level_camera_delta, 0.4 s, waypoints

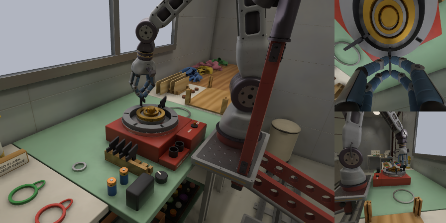R -87 324 851, -9 99 14, -87 -1 -50, 0, tips 18 -8 146, 18 8 146, -18 8 146, -18 -9 146. Base. Camera 486, 3 43 90, 100 -6 0

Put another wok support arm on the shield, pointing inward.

R501518500500500500501t500515492i500477487m500478488r500524487 B500500500
